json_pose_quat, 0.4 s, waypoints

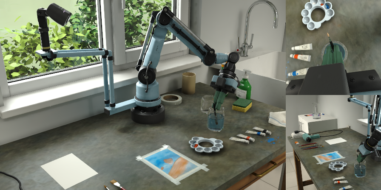R 274 144 103, 11 -54 -83, -98 -19 0, 5. Camera 1047 -846 637, -73 57 -36, 62 78 -2
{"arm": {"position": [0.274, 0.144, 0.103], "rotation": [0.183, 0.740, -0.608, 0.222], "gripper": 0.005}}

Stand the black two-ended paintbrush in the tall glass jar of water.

{"arm": {"position": [0.275, 0.144, 0.092], "rotation": [0.182, 0.740, -0.608, 0.221], "gripper": 0.000}}
